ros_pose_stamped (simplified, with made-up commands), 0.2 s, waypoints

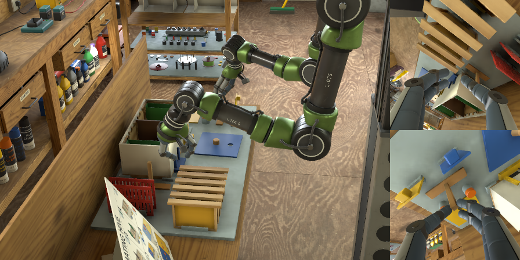R 461 -456 114, 41 4 -91, 45 86 24, 9, tips 0 -14 145, 12 12 147, -12 13 146. L 512 124 198, -6 -40 -91, 87 42 -24, 21, tips 0 19 145, 12 -19 147, -12 -18 147. Base. Camera 196 1521 1089, 16 -85 -49, -99 -16 -4
right_pose: {position: {x: 0.4610, y: -0.4556, z: 0.1140}, orientation: {x: 0.254, y: 0.944, z: 0.075, w: 0.197}}
right_gripper: {position: 0.0091}
right_thumb: {thumb_x: 0.0000, thumb_y: -0.0139, thumb_z: 0.1452}
right_index: {index_x: 0.0115, index_y: 0.0117, index_z: 0.1468}
right_middle: {middle_x: -0.0115, middle_y: 0.0129, middle_z: 0.1464}
left_pose: {position: {x: 0.5118, y: 0.1245, z: 0.1976}, orientation: {x: 0.501, y: 0.840, z: -0.192, w: 0.081}}
left_gripper: {position: 0.0209}
left_thumb: {thumb_x: 0.0000, thumb_y: 0.0194, thumb_z: 0.1453}
left_index: {index_x: 0.0115, index_y: -0.0189, index_z: 0.1470}
left_middle: {middle_x: -0.0115, middle_y: -0.0181, middle_z: 0.1468}
base: {forward: 0.0000, left: 0.0000, turn_left: 0.000}

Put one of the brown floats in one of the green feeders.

right_pose: {position: {x: 0.4608, y: -0.4562, z: 0.1142}, orientation: {x: 0.254, y: 0.943, z: 0.073, w: 0.201}}
right_gripper: {position: 0.0012}
right_thumb: {thumb_x: 0.0000, thumb_y: -0.0099, thumb_z: 0.1452}
right_index: {index_x: 0.0115, index_y: 0.0057, index_z: 0.1469}
right_middle: {middle_x: -0.0115, middle_y: 0.0089, middle_z: 0.1463}
left_pose: {position: {x: 0.5531, y: 0.0970, z: 0.1888}, orientation: {x: 0.505, y: 0.838, z: -0.192, w: 0.081}}
left_gripper: {position: 0.0208}
left_thumb: {thumb_x: 0.0000, thumb_y: 0.0189, thumb_z: 0.1456}
left_index: {index_x: 0.0115, index_y: -0.0188, index_z: 0.1470}
left_middle: {middle_x: -0.0115, middle_y: -0.0180, middle_z: 0.1469}
base: {forward: 0.0000, left: 0.0001, turn_left: 0.000}
